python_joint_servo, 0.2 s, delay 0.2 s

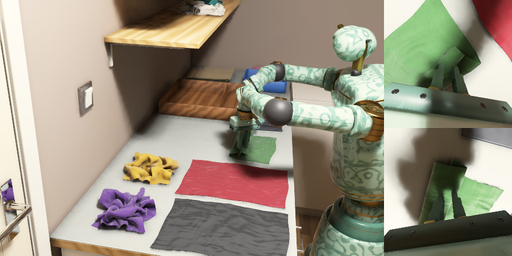R joints 105 23 -89 99 125 -111 -7, 511 -63 33, 1 -1 -100, -87 -49 -1, 18. L joints 115 22 -102 97 127 -97 43, 524 69 33, 0 1 -100, 86 51 1, 18. Torso joints 193. Base. Camera 466 1579 740, 16 -91 -39, -98 -19 3
right.servo_j([1.830, 0.395, -1.557, 1.735, 2.178, -1.932, -0.119])
right.gripper.move(0.018)
left.servo_j([2.006, 0.383, -1.780, 1.685, 2.219, -1.697, 0.757])
left.gripper.move(0.018)
torso.move(0.193)
base.move(0.000, 0.000, 0.000)

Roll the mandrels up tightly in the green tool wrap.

right.servo_j([1.835, 0.403, -1.566, 1.785, 2.178, -1.923, -0.082])
left.servo_j([2.015, 0.397, -1.787, 1.740, 2.212, -1.687, 0.791])
